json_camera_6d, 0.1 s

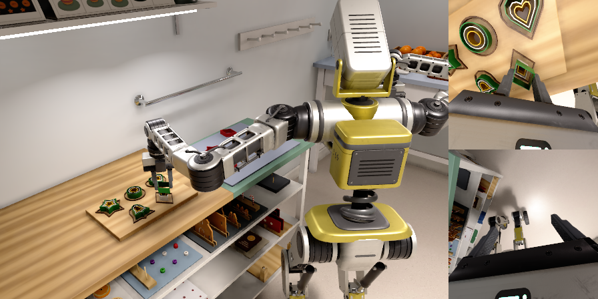R 607 -139 1348, 3 88 47, 100 -4 1, 110. L -206 120 1184, 3 88 47, 98 -11 15, 37. Base. Camera 722, -3 -88 -47
{"right": {"position": [0.607, -0.139, 1.348], "rotation": [-0.031, -0.464, 0.885, 0.999, -0.037, 0.015], "gripper": 0.110}, "left": {"position": [-0.206, 0.120, 1.184], "rotation": [-0.189, -0.453, 0.871, 0.982, -0.113, 0.154], "gripper": 0.037}, "base": [0.000, 0.000, 0.000]}

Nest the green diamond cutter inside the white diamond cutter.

{"right": {"position": [0.607, -0.139, 1.348], "rotation": [-0.031, -0.464, 0.885, 0.999, -0.037, 0.015], "gripper": 0.110}, "left": {"position": [-0.208, 0.126, 1.184], "rotation": [-0.193, -0.450, 0.872, 0.981, -0.112, 0.159], "gripper": 0.032}, "base": [0.000, 0.000, 0.000]}
